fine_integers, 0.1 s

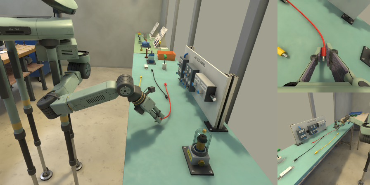R 538 -492 45, 67 -1 -74, 24 -95 22, 14. Base. Camera 189 -1082 503, 34 83 -44, 93 -36 5
53786,-49235,4526,27832,4623,10651,1350,0,0,0

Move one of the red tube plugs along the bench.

50029,-53515,4526,27727,2809,10307,1,-1,0,0
